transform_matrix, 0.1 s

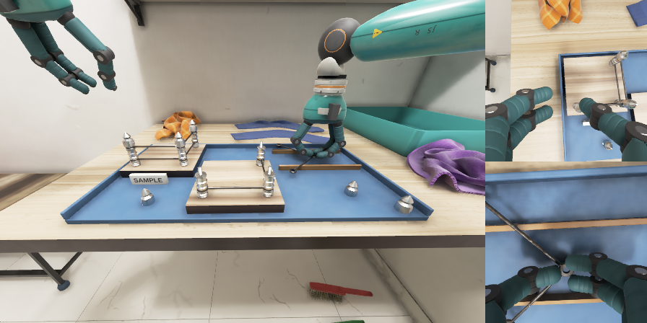R 562 -187 23, 0 0 -100, 0 -100 0, 4, tips 0 -13 130, 12 8 132, -12 9 131. L 520 257 195, 45 -5 -89, -11 -99 0, 29, tips 0 23 145, 12 -23 147, -12 -22 146. Base. Head -1 28. Camera 193 -1 202, 89 -1 -46, -1 -100 0
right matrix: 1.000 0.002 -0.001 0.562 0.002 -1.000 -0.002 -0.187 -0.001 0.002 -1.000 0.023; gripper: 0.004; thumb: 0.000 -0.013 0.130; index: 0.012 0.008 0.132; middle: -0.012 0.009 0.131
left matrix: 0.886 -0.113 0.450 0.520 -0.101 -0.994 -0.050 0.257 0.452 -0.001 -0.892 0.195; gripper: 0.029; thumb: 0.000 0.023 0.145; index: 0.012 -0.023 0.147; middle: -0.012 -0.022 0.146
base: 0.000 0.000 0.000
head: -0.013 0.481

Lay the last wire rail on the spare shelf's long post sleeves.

right matrix: 1.000 0.002 -0.001 0.562 0.002 -1.000 -0.002 -0.187 -0.001 0.002 -1.000 0.035; gripper: 0.000; thumb: 0.000 -0.005 0.126; index: 0.012 0.001 0.128; middle: -0.012 0.004 0.128
left middle: -0.012 -0.022 0.147
head: -0.012 0.479
